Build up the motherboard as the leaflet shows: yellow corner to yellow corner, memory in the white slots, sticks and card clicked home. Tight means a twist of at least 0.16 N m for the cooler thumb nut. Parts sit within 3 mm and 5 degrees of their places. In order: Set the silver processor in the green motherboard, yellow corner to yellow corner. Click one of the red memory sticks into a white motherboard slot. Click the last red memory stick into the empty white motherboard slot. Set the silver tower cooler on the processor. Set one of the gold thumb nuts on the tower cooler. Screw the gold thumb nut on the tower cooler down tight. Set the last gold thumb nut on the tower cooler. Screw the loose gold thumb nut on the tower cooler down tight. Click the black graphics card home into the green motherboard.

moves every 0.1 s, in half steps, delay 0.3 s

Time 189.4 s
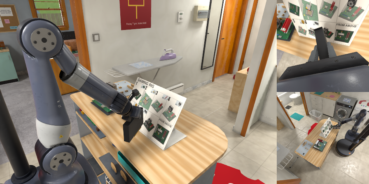C525 R494621442527570566593499462030e437514368

R437504589500472500500
R437504591500472500500
R437504591500472500500
R437504591500472500500
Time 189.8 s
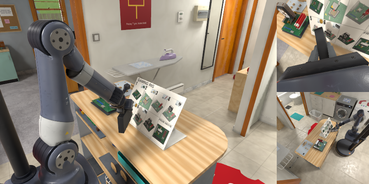C525 R481622462513570570598500482030e440515376

R437502591500472500500
R437502589500472500500
R439504588500474500500
R437504591500472502500
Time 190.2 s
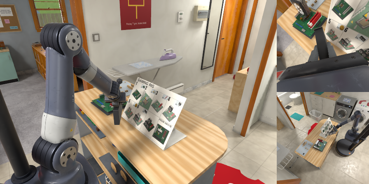C525 R467623482498570571600499503030e443518387

R437502591500472502500
R437502591502472500500
R439502588502474500500
R439502586500474500500
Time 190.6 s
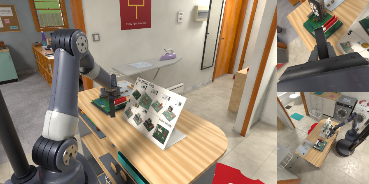C525 R453624501483571569597500524030e443523400

R437502589500472500500
R439504588500472500500
R441504588500474500500
R441502586502474500500
